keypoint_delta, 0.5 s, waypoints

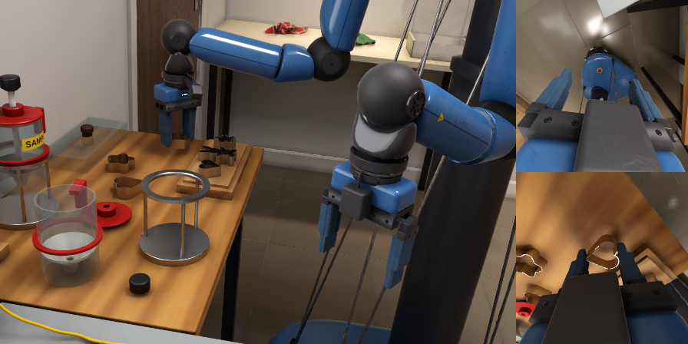R -146 468 1151, 0 100 0, 73 0 68, 49. L 167 397 604, 0 100 0, -73 0 69, 94. Base. Camera 507, 3 42 90, 100 -8 0

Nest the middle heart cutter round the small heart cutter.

R522449456549501482453501515 L500500500 B500500500
